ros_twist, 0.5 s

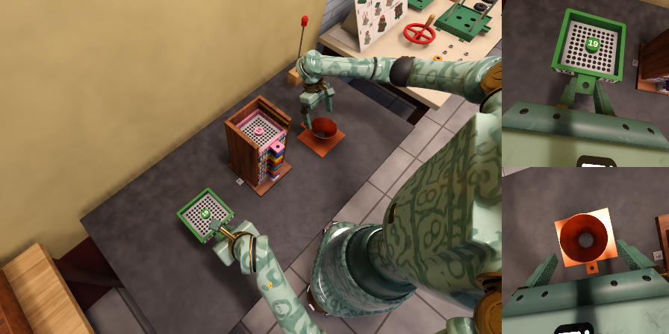R 426 -331 101, -39 17 -90, 40 92 0, 110. L 558 214 145, 55 -21 -81, -40 -92 -3, 31. Base. Camera 407 351 895, 19 -43 -88, -92 -39 -1

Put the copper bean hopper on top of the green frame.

right_twist: {linear: {x: 0.000, y: 0.000, z: 0.000}, angular: {x: 0.00, y: 0.00, z: 0.00}}
right_gripper: {position: 0.110}
left_twist: {linear: {x: -0.168, y: -0.104, z: 0.145}, angular: {x: 0.02, y: 0.04, z: 0.01}}
left_gripper: {position: 0.016}
cmd_vel: {linear: {x: 0.000, y: 0.000}, angular: {z: 0.000}}
